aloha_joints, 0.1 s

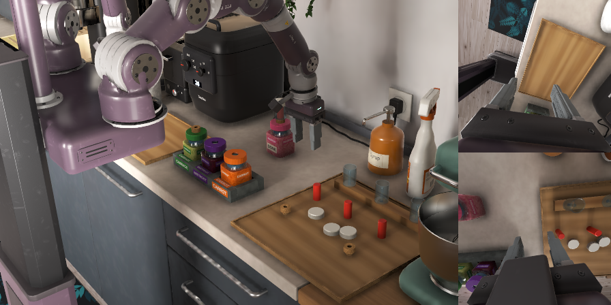R joints -5 59 20 66 1 30 -1, 563 -143 136, 9 1 -100, 9 -100 0, 52. L joints 36 29 35 104 0 13 -117, 323 380 179, -1 -1 -100, 99 16 -1, 69. Torso joints 961. Base. Camera -495 -1311 914, 51 73 -46, 81 -59 -5
[0.631, 0.508, 0.611, 1.812, 0.001, 0.222, -2.041, 0.74, -0.087, 1.032, 0.351, 1.145, 0.010, 0.521, -0.011, 0.55, 0.961, 0.000, 0.000, 0.000]

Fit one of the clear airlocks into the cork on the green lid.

[0.630, 0.508, 0.611, 1.811, -0.001, 0.223, -2.038, 0.74, 0.008, 1.136, 0.291, 1.021, -0.006, 0.587, 0.003, 0.56, 0.961, 0.000, 0.000, 0.000]
